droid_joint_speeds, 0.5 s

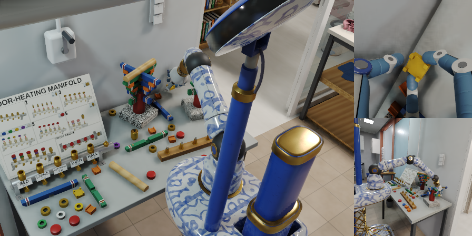R joints 18 64 -21 66 62 33 115, 712 -295 792, 54 -3 -84, -84 9 -54, 33, tips 0 -23 145, 22 11 146, -23 11 146. Torso joints 489. Base. Camera -528 791 1964, 56 -52 -64, -62 -78 9

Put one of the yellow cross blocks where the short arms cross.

[0.13, -0.31, 0.01, 0.03, -0.20, 0.44, -0.27, 0.87, 0.000, 0.000, 0.000, 0.000, 0.000, 0.000, 0.000, 0.000, 0.000, 0.000, 0.000, 0.000, 0.000]
